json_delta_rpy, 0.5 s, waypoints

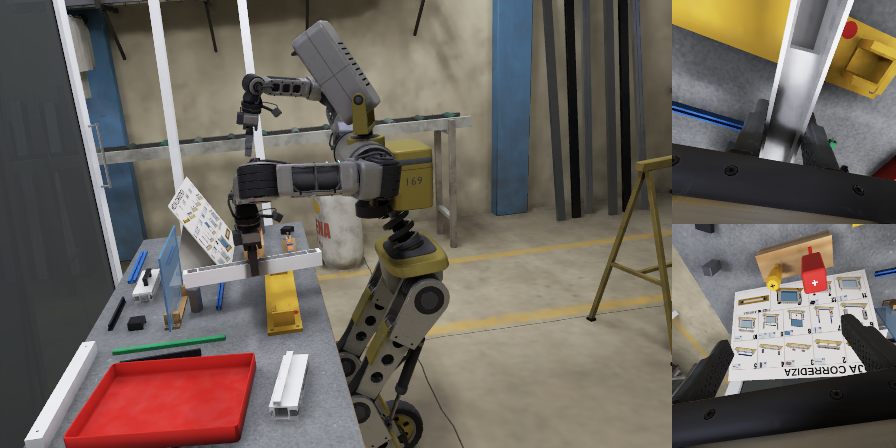R 365 -402 1131, 21 -14 -97, 1 99 -14, 110. L 379 37 869, 0 0 -100, -12 99 0, 32. Base. Camera 312 1485 1436, -11 -95 -31, -99 14 -8

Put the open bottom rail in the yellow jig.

{"right": {"position": {"x": -0.2, "y": 0.0, "z": 0.4}}, "left": {"position": {"x": -25.9, "y": -27.7, "z": 4.2}, "rotation": {"roll": 0.0, "pitch": 0.0, "yaw": -34.4}, "grip": 0.20}}
